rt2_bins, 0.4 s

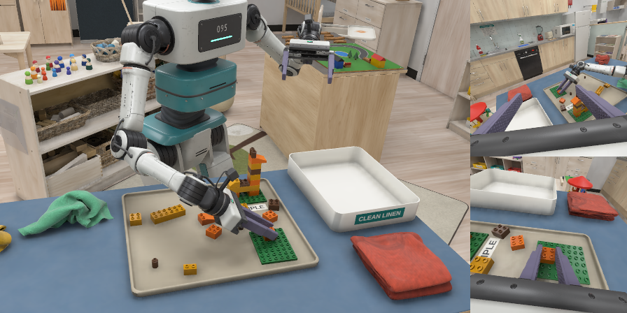R 563 -256 35, 48 65 -58, 80 -60 0, 31. L 417 97 349, 49 -80 -34, -85 -52 -1, 128. Base. Camera 1082 -1072 783, -55 69 -48, 77 64 4

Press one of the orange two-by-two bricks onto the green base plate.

0 128 128 130 128 127 128 172 128 128 128 128 128 128 0 128 128 128
